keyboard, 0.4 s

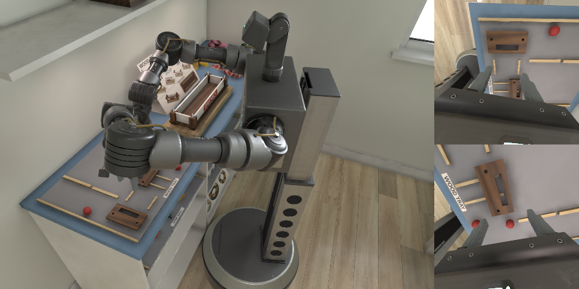R -266 842 882, 0 100 0, -93 0 38, 84. L -287 782 660, 0 100 0, -83 -1 56, 62. Base. Camera 948, 2 67 74, 100 -3 0

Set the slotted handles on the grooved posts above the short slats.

R> a1 f18 s38 L> a3 r5 s8 q17
